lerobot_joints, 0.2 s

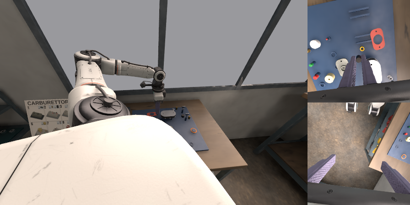R joints 132 5 -105 69 132 -97 61, 441 4 423, 0 0 -100, 0 100 0, 128. L joints 64 103 -79 107 91 -74 -13, 296 548 118, 1 0 -100, 29 96 1, 15. Torso joints 385. Base. Head 70 38. Camera 100 81 586, 27 74 -61, 94 -34 0
{"right_j1.pos": 132.0, "right_j2.pos": 4.8, "right_j3.pos": -104.6, "right_j4.pos": 68.7, "right_j5.pos": 132.5, "right_j6.pos": -96.8, "right_j7.pos": 61.0, "right_grip.pos": 100, "left_j1.pos": 63.5, "left_j2.pos": 103.5, "left_j3.pos": -78.6, "left_j4.pos": 107.1, "left_j5.pos": 91.3, "left_j6.pos": -74.1, "left_j7.pos": -12.8, "left_grip.pos": 12, "t1.pos": 384.6, "forward.pos": 0.0, "left.pos": 0.0, "turn_left.pos": 0.0, "pan.pos": 69.9, "tilt.pos": 37.9}

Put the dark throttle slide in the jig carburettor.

{"right_j1.pos": 132.0, "right_j2.pos": 4.8, "right_j3.pos": -104.6, "right_j4.pos": 68.8, "right_j5.pos": 132.4, "right_j6.pos": -96.7, "right_j7.pos": 61.1, "right_grip.pos": 100, "left_j1.pos": 65.1, "left_j2.pos": 111.0, "left_j3.pos": -81.9, "left_j4.pos": 107.7, "left_j5.pos": 93.7, "left_j6.pos": -72.8, "left_j7.pos": -20.2, "left_grip.pos": 9, "t1.pos": 385.3, "forward.pos": 0.0, "left.pos": -0.1, "turn_left.pos": 0.0, "pan.pos": 69.8, "tilt.pos": 38.0}
